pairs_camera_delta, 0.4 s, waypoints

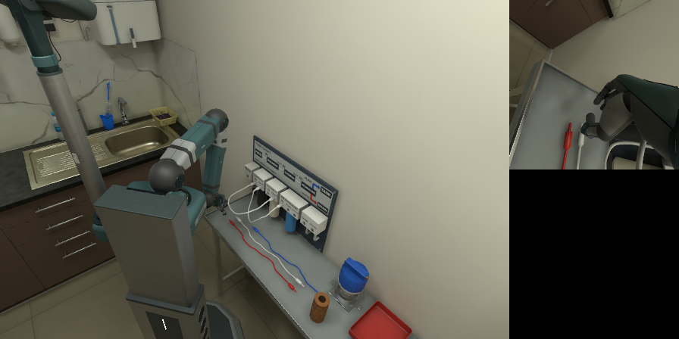R -151 215 1510, 38 72 58, -8 -60 80, 12, tips 18 28 107, 17 66 108, 6 43 74. Base. Camera 1933, 3 -81 -59

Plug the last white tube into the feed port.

position x=+46 y=+22 z=+32 rotation rx=-4.3 ry=+4.1 rz=+9.3 grip=+1 thumb thumb_x=+0 thumb_y=+0 thumb_z=+0 index index_x=+0 index_y=+0 index_z=+0 middle middle_x=+0 middle_y=+0 middle_z=+0 | base forward=+0 left=+0 turn_left=+0.0
